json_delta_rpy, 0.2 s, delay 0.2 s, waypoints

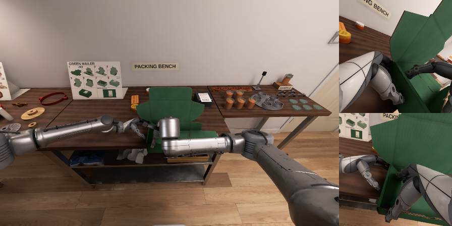R 551 70 852, -1 42 -91, 97 -20 -11, 104, tips 9 -12 132, 25 115 134, 6 112 135, -12 113 132. L 613 107 836, -26 -86 -44, -96 26 5, 92, tips 10 3 134, 24 -105 135, 6 -105 136, -11 -105 131. Base. Camera 139 -1 1384, 75 -2 -66, -3 -100 0

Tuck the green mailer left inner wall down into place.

{"right": {"position": {"x": -4.3, "y": 8.7, "z": -13.6}, "rotation": {"roll": 9.8, "pitch": 10.6, "yaw": 8.1}, "grip": 0.89, "thumb": {"thumb_x": 1.0, "thumb_y": 11.0, "thumb_z": 3.0}, "index": {"index_x": -0.9, "index_y": -4.7, "index_z": 1.9}, "middle": {"middle_x": 0.0, "middle_y": 0.0, "middle_z": 1.0}, "ring": {"ring_x": 0.5, "ring_y": 0.6, "ring_z": -0.2}}, "left": {"position": {"x": 1.3, "y": -0.6, "z": 2.9}, "rotation": {"roll": 0.4, "pitch": 2.1, "yaw": -0.2}, "grip": 0.84, "thumb": {"thumb_x": 0.5, "thumb_y": -0.4, "thumb_z": 0.7}, "index": {"index_x": 2.0, "index_y": 6.9, "index_z": 1.0}, "middle": {"middle_x": 0.0, "middle_y": 0.4, "middle_z": 0.0}, "ring": {"ring_x": -0.1, "ring_y": -0.3, "ring_z": 0.1}}, "base": {"forward": 0.1, "left": 0.0, "turn_left": 0.0}}
